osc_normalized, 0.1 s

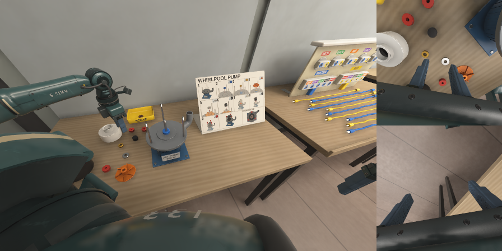R 382 -279 205, 0 0 -100, 0 100 0, 110. L 322 491 139, 0 0 -100, -26 -97 0, 40. Base. Head 29 41. Camera 103 40 505, 66 36 -66, 48 -88 0

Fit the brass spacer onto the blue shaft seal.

[0.000, 0.000, 0.000, 0.000, 0.000, 0.000, -1.00, -0.034, 0.083, -0.141, 0.000, 0.000, 0.000, 0.27, 0.000, 0.000, 0.000, 0.000, 0.000]
